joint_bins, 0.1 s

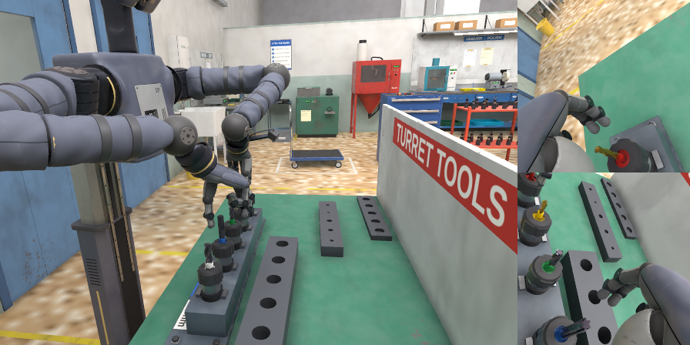R joints 74 74 -89 135 72 -47 9, 387 -183 192, 0 0 -100, 58 82 0, 65, tips 15 6 124, 24 87 126, 7 87 125, -10 41 65, -22 39 58. L joints 93 16 -113 119 99 -101 -153, 331 119 159, 0 -1 -100, 27 -96 1, 65, tips 15 -7 125, 24 -86 125, 6 -87 126, -10 -41 65, -22 -40 58. Torso joints 808. Base. Camera 646 -811 494, -27 92 -29, 96 27 -4

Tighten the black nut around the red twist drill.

132 123 131 114 151 123 99 175 128 128 128 128 128 128 128 128 128 128 127 128 128 128 128 125 134 132 122 139 132 146 174 128 128 128 128 128 128 128 128 128 128 128 128 128 128 128 128 128 128 128
